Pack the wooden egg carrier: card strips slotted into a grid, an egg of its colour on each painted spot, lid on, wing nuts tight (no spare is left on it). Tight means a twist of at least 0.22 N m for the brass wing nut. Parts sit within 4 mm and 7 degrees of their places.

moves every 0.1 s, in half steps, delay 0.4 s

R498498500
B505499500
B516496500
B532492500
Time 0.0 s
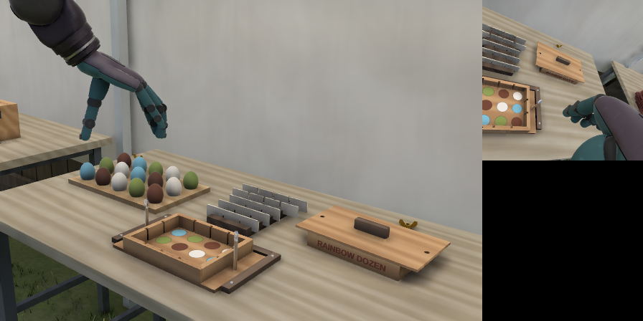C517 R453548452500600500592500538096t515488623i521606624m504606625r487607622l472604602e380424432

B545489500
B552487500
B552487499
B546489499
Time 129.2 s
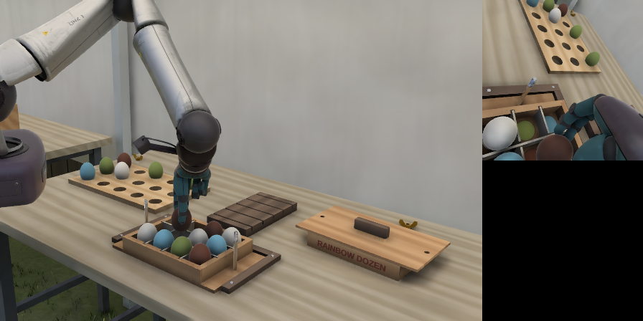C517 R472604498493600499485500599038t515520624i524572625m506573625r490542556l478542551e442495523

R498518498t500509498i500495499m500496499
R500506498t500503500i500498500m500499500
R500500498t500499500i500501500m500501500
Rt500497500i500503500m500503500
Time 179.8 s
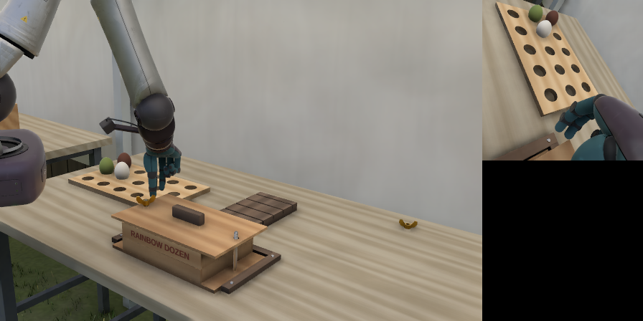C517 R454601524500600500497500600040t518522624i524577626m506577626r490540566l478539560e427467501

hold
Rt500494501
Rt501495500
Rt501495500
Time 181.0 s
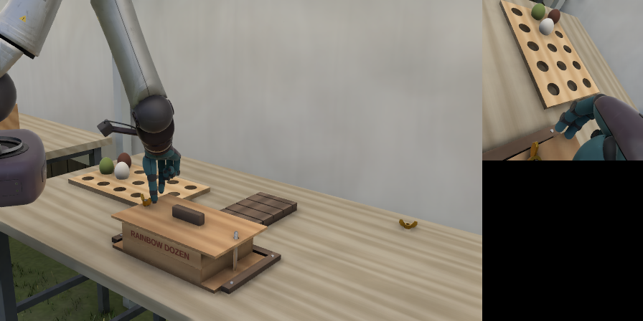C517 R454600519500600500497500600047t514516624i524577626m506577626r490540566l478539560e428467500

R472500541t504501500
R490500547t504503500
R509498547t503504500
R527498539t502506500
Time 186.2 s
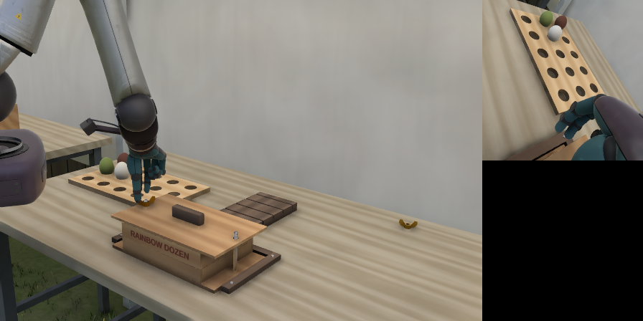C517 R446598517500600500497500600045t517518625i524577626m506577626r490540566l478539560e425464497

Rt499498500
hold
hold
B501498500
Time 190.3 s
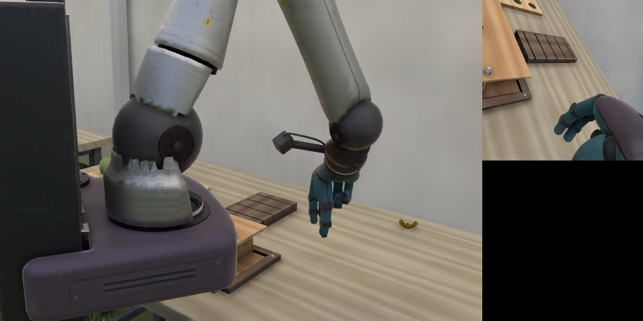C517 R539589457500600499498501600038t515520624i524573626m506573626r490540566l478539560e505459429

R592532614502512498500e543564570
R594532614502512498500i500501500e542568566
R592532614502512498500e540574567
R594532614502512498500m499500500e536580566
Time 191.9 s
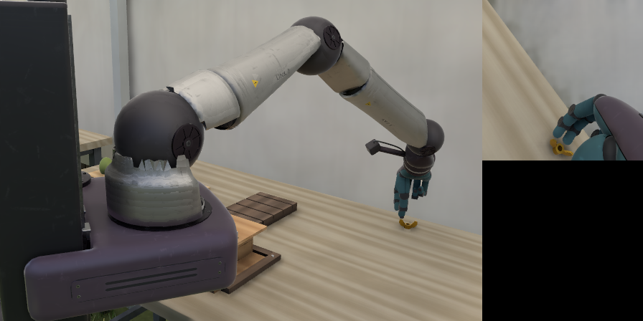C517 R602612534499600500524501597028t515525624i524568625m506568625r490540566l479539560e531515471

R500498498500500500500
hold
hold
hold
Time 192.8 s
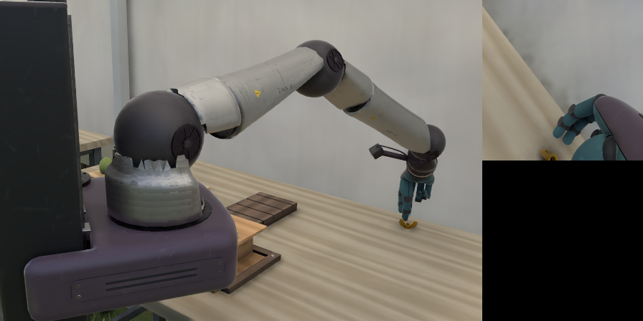C517 R605616538500600500526500596028t515525624i524568625m506568625r490540566l479539560e533523472

Rt500504500i500496500m500495500
Ri500496500m500495500
Rt500504500i500496500m500494500
Rt499504500i500496500m500494500
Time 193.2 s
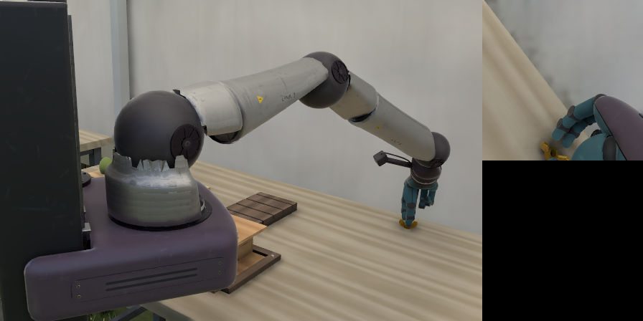C517 R607619537500600500526500597020t515529624i524565625m506564626r490540566l479539560e536528471

Rt499500500i500495500m500500499
R499494496t500503499i500499500m500498499
R497482497500498500500t501508497i499498499m500496498r500500499l500500499
R488460491500492500500t501513496i499497498m500494497r500500497l500500497
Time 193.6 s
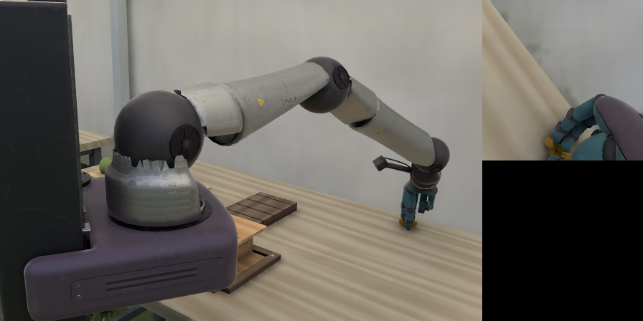C517 R607622537500600500526500597011t516533625i524560625m506558626r490540566l479539560e536529471

R472432478500484500500t501509498m500495498
R447416459500476500500r500500497l501500497
R418414439500470500500t500508498r500500497l501501498e465368483
R396424423500468500500t500510497l501501498e457362475
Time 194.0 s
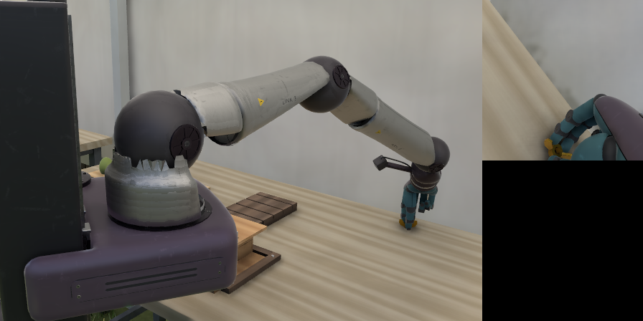C517 R607622537500600500525500597010t515533625i524559626m506557626r490540566l479539560e536529471

R381436412500468502500i499495499m500495498r500500497l500500498e453368466
R376446407498468502500t500511496i499494498l500500498
R374450406498468502500r500501497l500500498
R374452406498468500500l500501498
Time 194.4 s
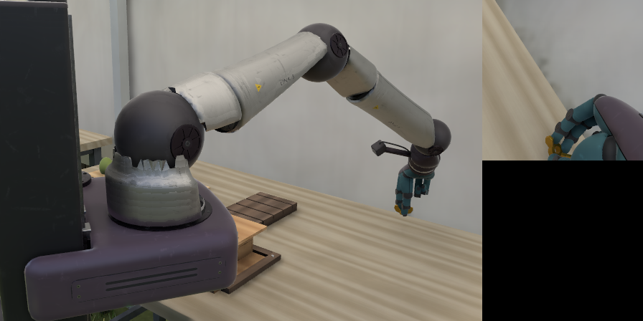C517 R600610532500600500514500599008t516534625i524559625m506556625r490540562l479540556e533512469

R374452406498468502500r500501498l500501498e449406448
R374454406498468502500e445414447
R374454406498468502500r500501499l500501499e440422446
R376454405498468502500e440426442
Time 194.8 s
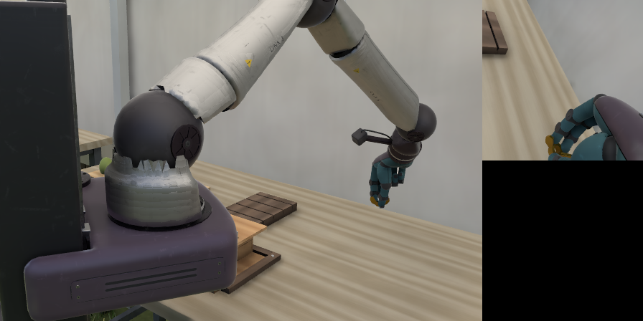C517 R580600517501600500495500600007t516535624i524559625m506556626r490540559l479540553e525490462

R378456407498468502500e437432441
R393466418498472502500r499501499e447446448
R418484437498476500500e465466465
R447498459500482500500e483484481
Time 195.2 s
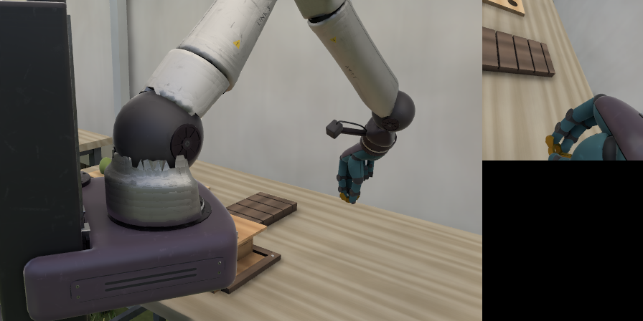C517 R559592502501600499477501597007t516535624i524559625m506556626r490541557l478541551e516474452

hold
R489502488
hold
R499498496498500502500
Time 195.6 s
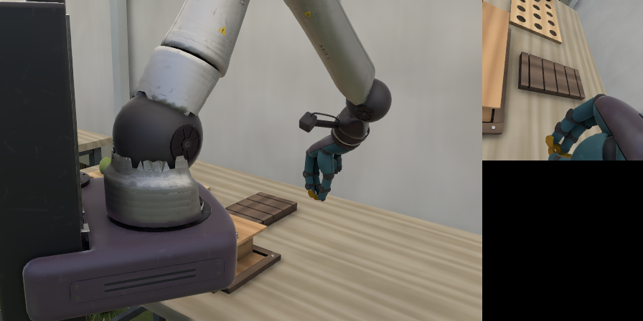C517 R541586488501600499461501592007t516535624i524559625m506556626r490542556l478542551e506465443

hold
hold
hold
B499500500
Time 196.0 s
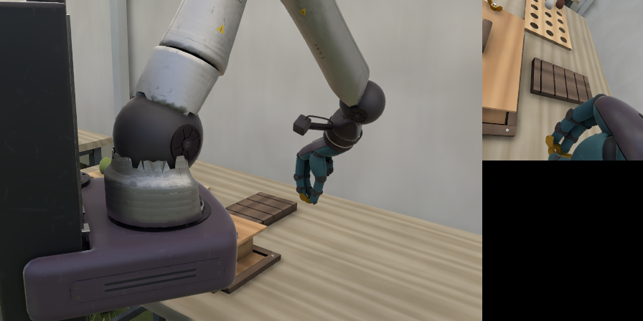C517 R538587486501600499457501590007t516535624i524559625m506556626r490542556l478542551e506464442

B491502500
B478504500
R493498497502500498500 B463506500
B452508500
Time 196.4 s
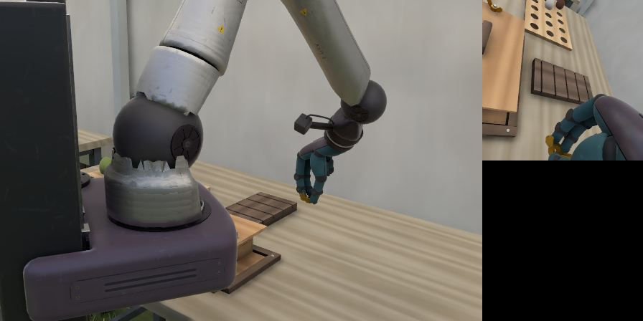C517 R538587486500600499457501590007t516535624i524559625m506556626r490542556l478542551e506464442

B446509500
R500498498 B446509500
B451508500
B462507500
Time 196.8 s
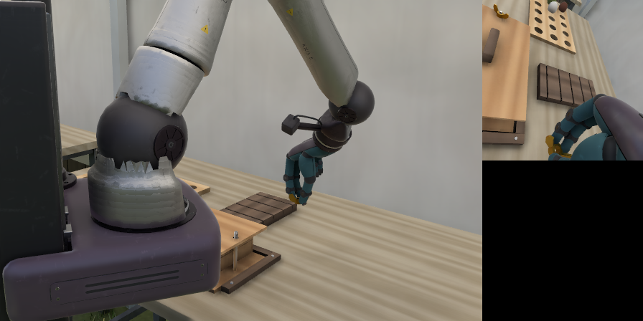C517 R532587484499600498457501590007t516535624i524559625m506556626r490542556l478542551e497464440

B477504500
B492502500
hold
hold
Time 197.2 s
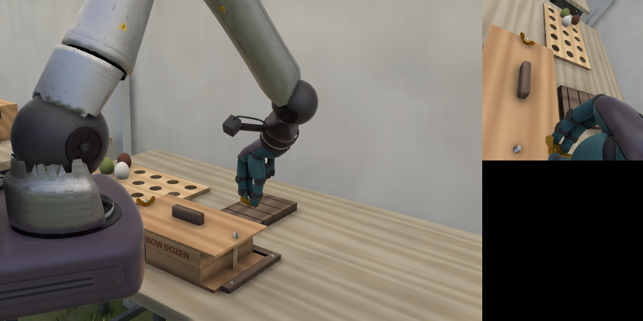C517 R506587478501600499457501590007t516535624i524559625m506556626r490542556l478542551e474464435

hold
Rt501510497r500501500
hold
hold
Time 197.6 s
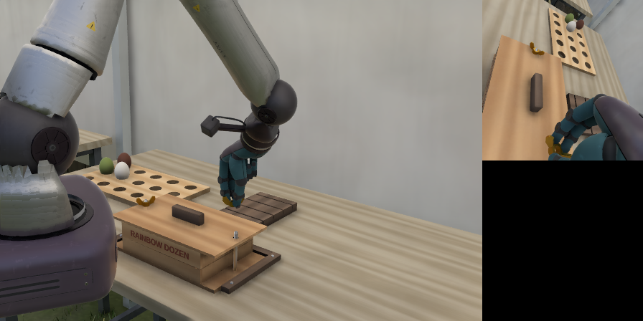C517 R500587477500600499457501590007t516535624i524559625m506556626r490542556l478542551e468464434

hold
R509516494502500500500
R516534490506500501500
R518548490
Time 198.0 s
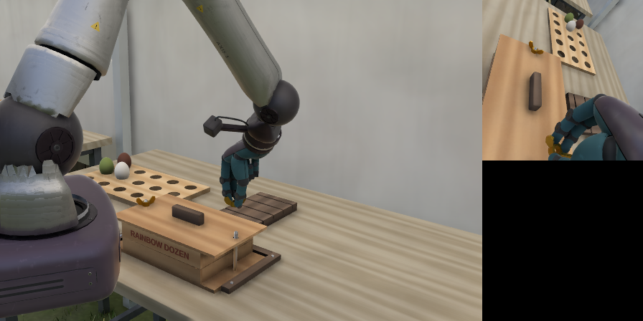C517 R501587477500600499457501590007t516535624i524559625m506556626r490543556l478542551e468464434

R512550491506500501500
R505536495
R499518496504502499500
hold
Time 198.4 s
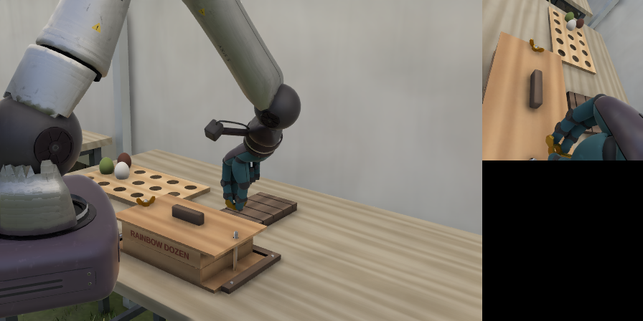C517 R502589477500600500457500590007t516535624i524559625m506556626r490543556l478542551e471465435

hold
R500498498500500500500
hold
hold
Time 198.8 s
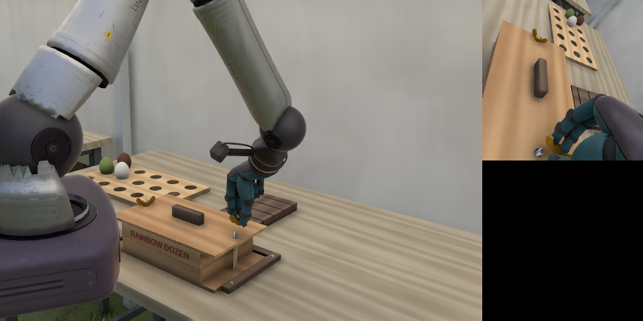C517 R503596476500600503457498590007t516535624i524559625m506556626r490543556l478542551e477469437

R499498496
R497502495
R491508490
R489512488
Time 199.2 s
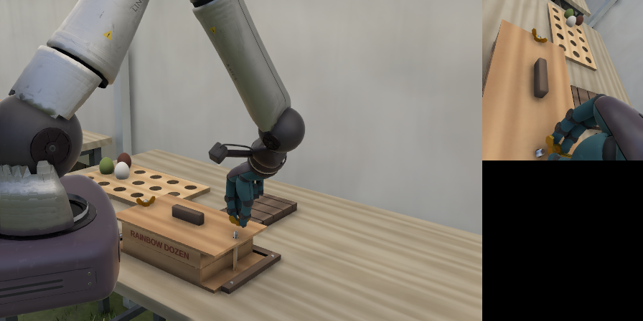C517 R503596476500600503458497590007t516535624i524559625m506556626r490543556l478542551e477469436

R490514490
R492512494
R495510497
R498506498
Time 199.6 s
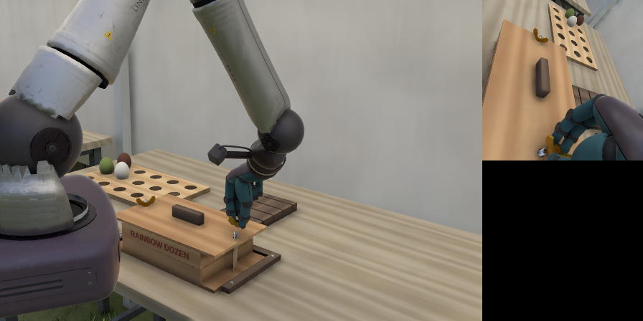C517 R503597476500600503458497590007t516535624i524559625m506556626r490543556l478542551e477469436

R500504500
R500504500
R500506498
R499506496
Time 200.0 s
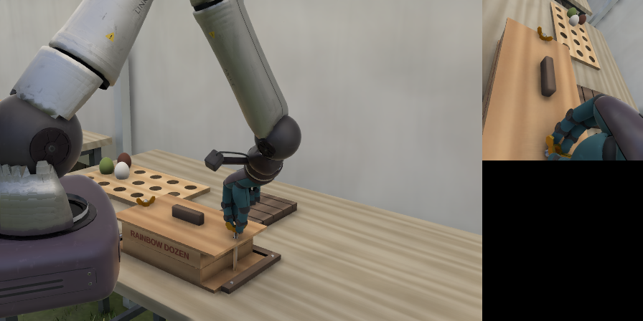C517 R502599475500600503458497591007t516535624i524559625m506556626r490543556l478542551e478470437

R499504496
hold
hold
hold
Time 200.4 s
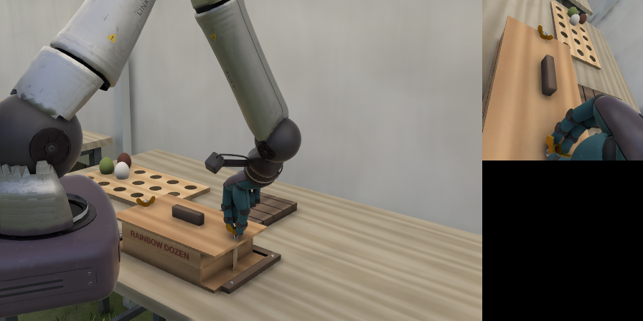C517 R502600475500600503457497590007t516535624i524559625m506556626r490543556l478542551e479471437

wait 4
R499502496
R499504496500500498500
R499506496
R500506498500502498500
R500504498500516498500t499509497i498493497e495500503
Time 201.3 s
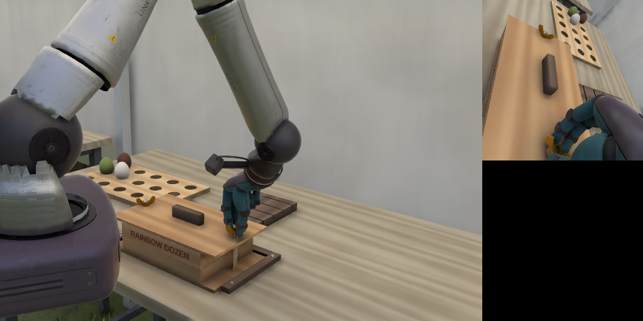C517 R502601475500600503457497590007t516535624i524559625m506556626r490543556l478542551e480471437

R499502496500530500500t499508498i498493498
R499500496500542500500t499509498
R499500496500546500500
R499500496500548500500t501510497
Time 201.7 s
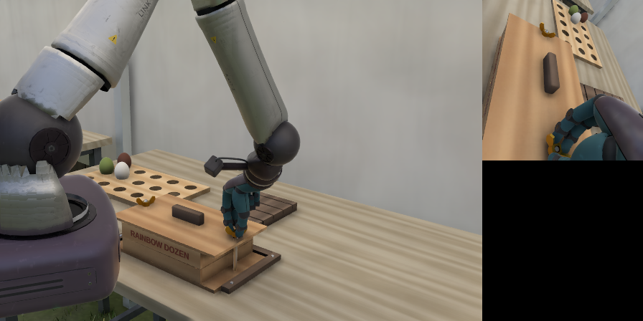C517 R502602475501600503458498591007t516535624i524559625m506556626r490543556l478542551e480472438

R499500496500546500500t501507498i499495498m500497498
R500500498500532500500t501502499i500498499m500499499
R498498500t501499500i500501500m500501500
R498496502498506500500t501497500i500504500m500503500
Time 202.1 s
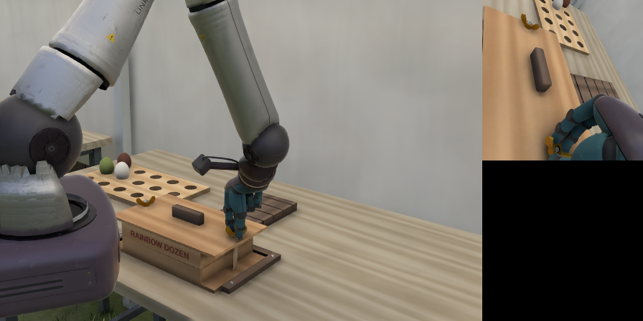C517 R502602475501600503477498597007t514535624i524559625m506556625r490543556l478542551e478470436

R499494504t501495500i500506500m500505500
R497494507t501483500i500517500m500519500r500498503l501498502
R497494507t502479499m500519500r500499503l500499503
R497494507498500500500t501486500m500514500r500498506l501498506
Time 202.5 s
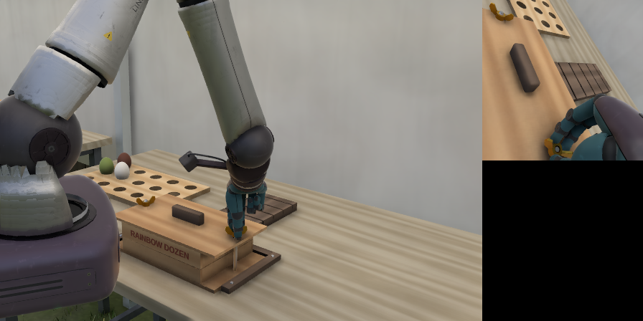C517 R502602475502600502496498600008t514534624i524559625m506556625r490543556l478542551e477469435

R499492506t500496500r500500504l500500504
R499492506498500502500l500500502
R495494505t500502500r500500502l500500502
R481496506r500500502
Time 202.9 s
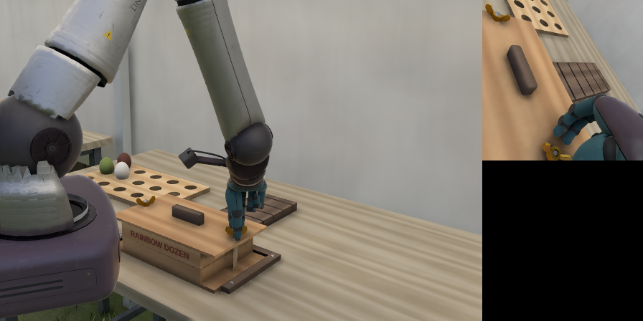C517 R501601476501600501498499600038t515520624i524573625m507572626r490542558l478540553e476468435

R465498510t500501500r500500502
R462498521r500500502l501500501
R469498534
R489500543r500499501
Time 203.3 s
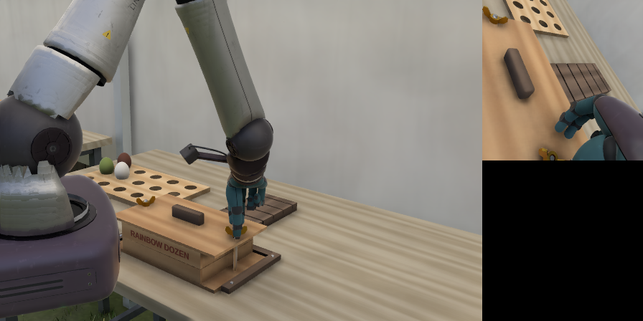C517 R502600478500600500498500600047t515515624i524577625m507577625r490541562l478540557e475468435

R504500546r500499501l500499501
R523500540
R537498528t500505500
R547498510
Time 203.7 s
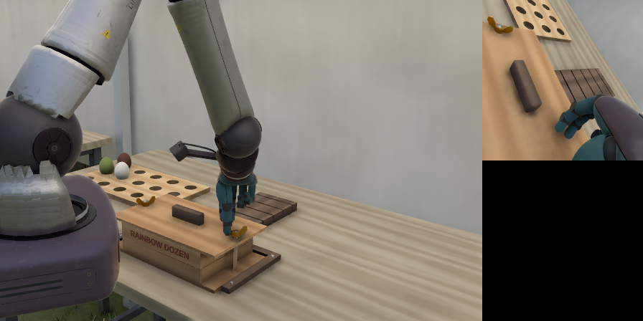C517 R496600481500600500498500600048t515515624i524577625m507577625r490541565l479540559e473467436

R550498493t498506500
R543498472t497504499
R531498458e511502493
R511500448t497499500
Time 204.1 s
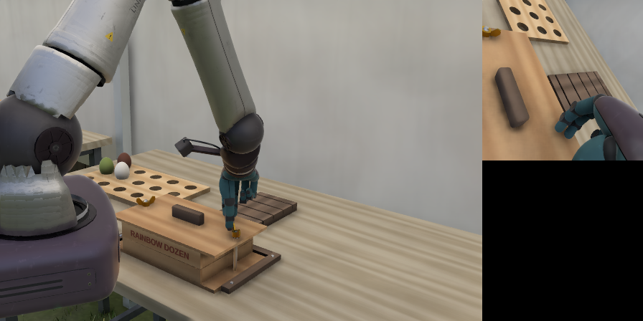C517 R499600488500600500498500600049t517513625i524577625m507577625r490540566l478539560e473469439

R494500446t497496500
R475500454t497494500
R461500466t498493500
R451500484t500493501
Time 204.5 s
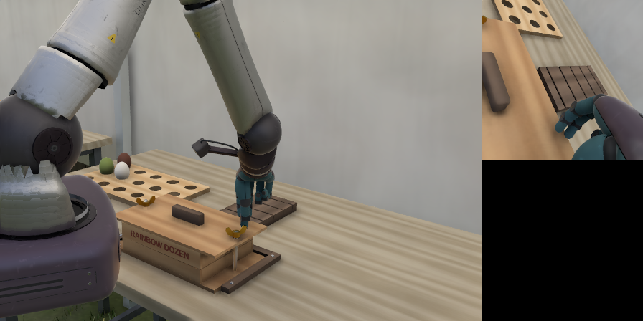C517 R506600486500600500498500600041t516522624i524577625m507577625r490540566l478539560e476470438

R448500504t502494501
R454500523t503496501
R465500537t505498500
R486498546
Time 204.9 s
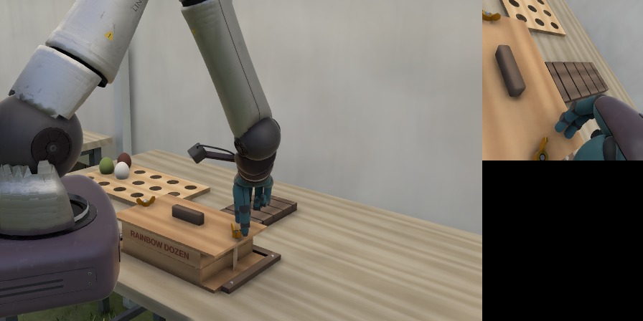C517 R504600478500600500498500600043t512519624i524577625m507577625r490540566l478539560e476468436

R503498549t505503500
R524498542t504505500
R538498530t503507500
R548498512t501509500
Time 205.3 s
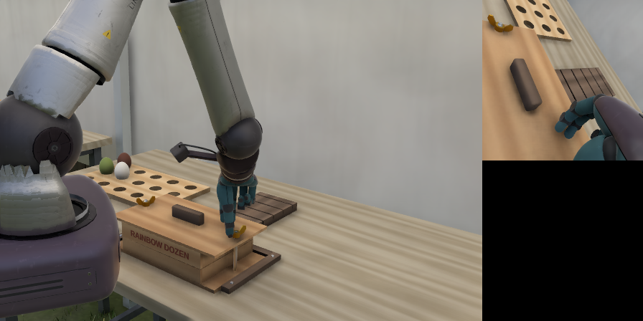C517 R497600480500600500498500600050t511512624i524577625m507577625r490540566l478539560e473467436

R549498491t498508500
R540498470t497506500
R528500459t495503500
R513500466t495500500
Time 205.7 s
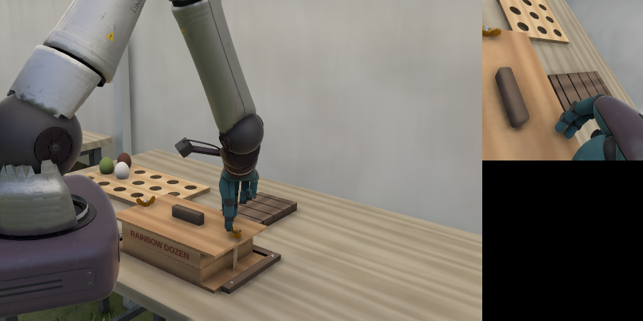C517 R498601488500600500498500600052t518510624i524577625m507577625r490540566l478539560e474469439

Rt494497500
Rt496496500
Rt497494500
Rt498494500
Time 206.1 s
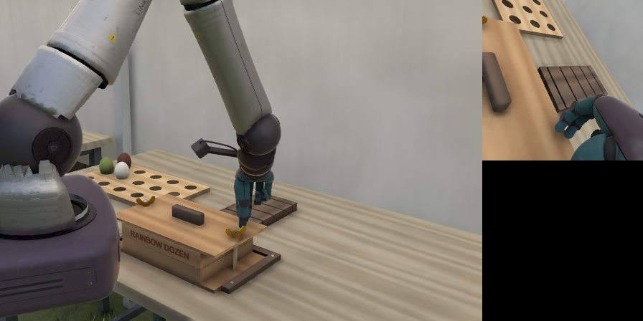C517 R506600486500600500498500600041t519522624i524577625m507577625r490540566l478539560e477470438

Rt499493500
Rt499494500
Rt500494500
hold
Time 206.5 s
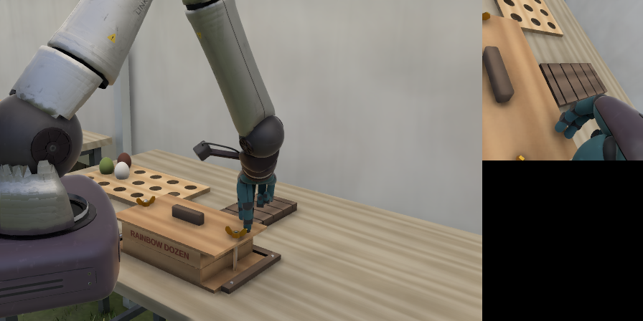C517 R506601484500600500498500600041t514522624i524577625m507577625r490540566l478539560e477470437

R497498488t501495500
R494500473
R485500462t501496501
R471500462t501497501
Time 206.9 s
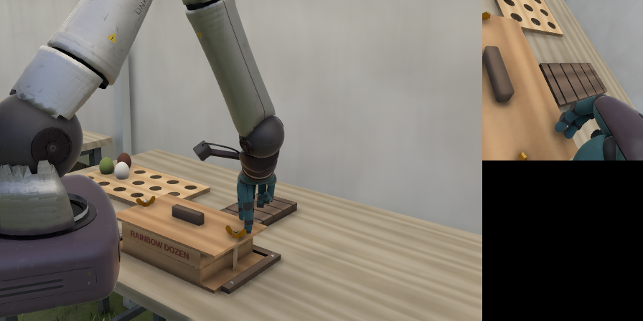C517 R506601484500600500498500600045t513517624i524577625m507577625r490540566l478539560e477470437

R457498475t502498501
R447498494
R450500514t503499500e477494509
R460500532t504500500e479498517
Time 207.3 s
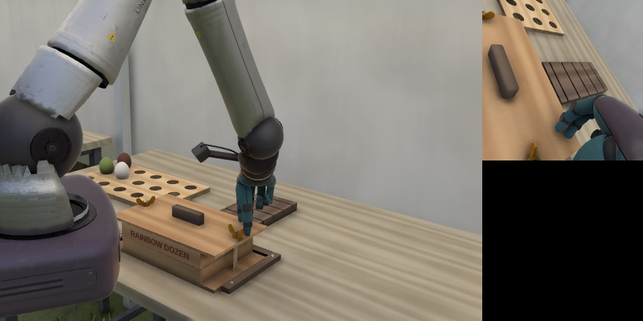C517 R506601481500600500498500600047t513515624i524577625m507577625r490540566l478539560e477469436

R477500542t504501500
R495498548t504503500
R515498546t503505500
R533498536t502506500
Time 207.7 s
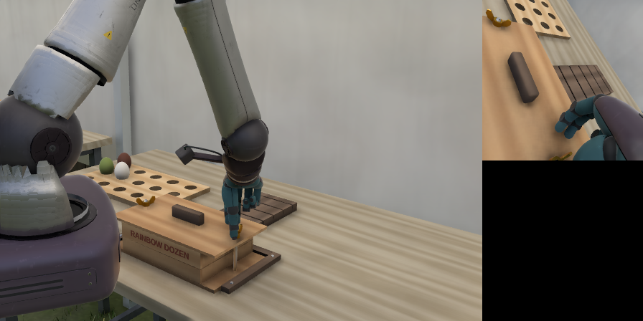C517 R498601479500600500498500600049t513513625i524577625m507577625r490540566l478539560e475467435

R546498520t501508499
R551498499t499507499
R547498479t497506499
R536500461t496503500
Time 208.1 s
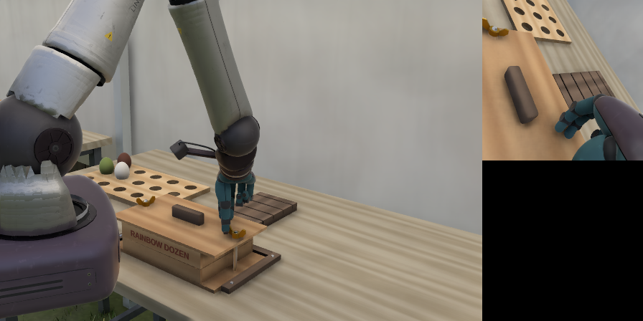C517 R496601486500600500498500600051t517511625i524577625m507577625r490540566l478539560e473468438

R520500452t495501500
R500500447t495498500
R481500451t496495500
R464500461t497494501
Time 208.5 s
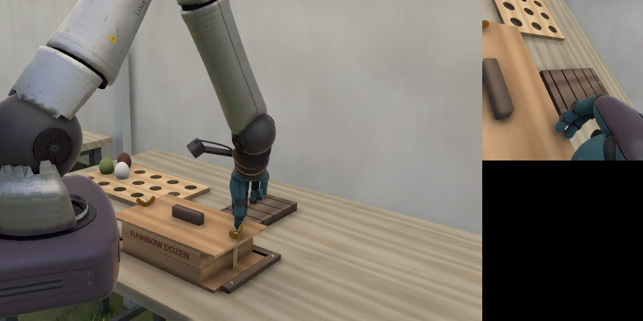C517 R504601488500600500498500600043t520519624i524577625m507577625r490540566l478539560e476470439

R452500478t499493501
R448500497t500493501
R451500517t502494500
R463498535t504496500
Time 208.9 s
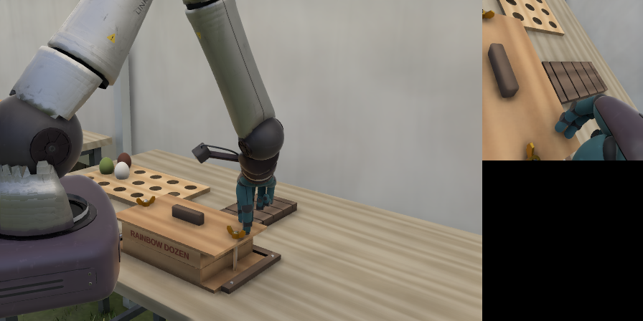C517 R506601480500600500498500600040t514523623i524577625m507577625r490540566l478539560e477469436

R480498546t505499500
R499498549t506502500
R518498545t505504500
R536498533t504506500
